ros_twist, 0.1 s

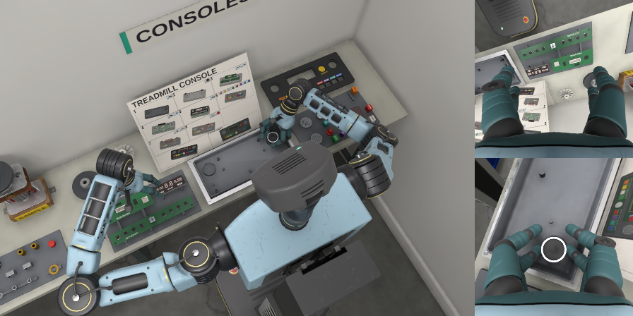R 416 -171 36, -19 51 -84, 94 35 0, 33, tips 19 -25 131, 19 25 131, -19 25 131, -19 -26 131. L 354 322 257, 0 0 -100, 27 96 0, 112, tips 19 66 131, 19 -66 131, -19 -66 131, -19 66 131. Base. Camera -118 229 1435, 34 -17 -92, -45 -89 0

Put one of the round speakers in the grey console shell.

right_twist: {linear: {x: 0.000, y: 0.000, z: 0.000}, angular: {x: 0.00, y: 0.00, z: 0.00}}
right_gripper: {position: 0.033}
right_thumb: {thumb_x: 0.000, thumb_y: 0.000, thumb_z: 0.000}
right_index: {index_x: 0.000, index_y: 0.000, index_z: 0.000}
right_middle: {middle_x: 0.000, middle_y: 0.000, middle_z: 0.000}
right_ring: {ring_x: 0.000, ring_y: 0.000, ring_z: 0.000}
left_twist: {linear: {x: -0.003, y: -0.001, z: 0.002}, angular: {x: 0.00, y: 0.00, z: 0.00}}
left_gripper: {position: 0.112}
left_thumb: {thumb_x: 0.000, thumb_y: 0.000, thumb_z: 0.000}
left_index: {index_x: 0.000, index_y: 0.000, index_z: 0.000}
left_middle: {middle_x: 0.000, middle_y: 0.000, middle_z: 0.000}
left_ring: {ring_x: 0.000, ring_y: 0.000, ring_z: 0.000}
cmd_vel: {linear: {x: 0.000, y: 0.000}, angular: {z: 0.00}}
